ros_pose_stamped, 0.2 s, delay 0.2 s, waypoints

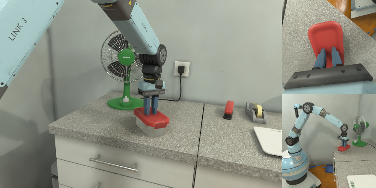R 756 362 950, 1 0 -100, -100 3 -1, 22. Camera 363 -319 1243, 44 86 -27, 89 -44 4
pose: {position: {x: 0.7558, y: 0.3616, z: 0.9499}, orientation: {x: -0.695, y: 0.719, z: -0.003, w: 0.005}}
gripper: {position: 0.0218}

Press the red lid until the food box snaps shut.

pose: {position: {x: 0.7560, y: 0.3619, z: 0.9365}, orientation: {x: -0.695, y: 0.719, z: -0.002, w: 0.004}}
